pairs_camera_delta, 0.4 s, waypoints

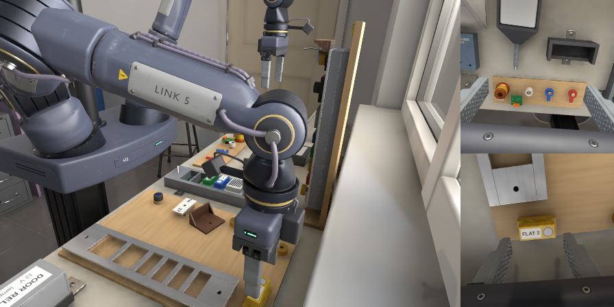R 46 170 425, -3 91 41, 46 -35 82, 59. L 122 -214 861, -3 92 40, -43 35 -83, 110. Base. Camera 1149, 3 -92 -40

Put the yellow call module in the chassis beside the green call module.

R: position x=-2 y=+27 z=+13 rotation rx=-0.3 ry=-0.1 rz=-0.5 | L: position x=+0 y=+0 z=+0 | base forward=+0 left=+0 turn_left=+0.0
